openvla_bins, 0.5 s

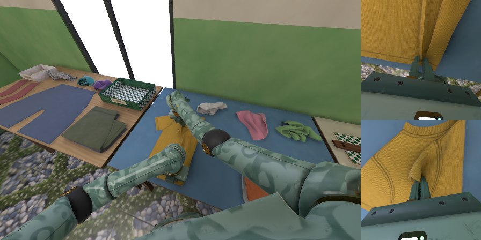R 16 29 741, 18 59 78, 93 15 -33, 3. L -26 261 541, 0 67 74, 95 24 -21, 11. Base. Head -14 49. Camera 1378, 0 -66 -75

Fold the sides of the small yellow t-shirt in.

128 128 128 128 128 128 11 131 129 128 128 127 129 8 128 128 128 128 128
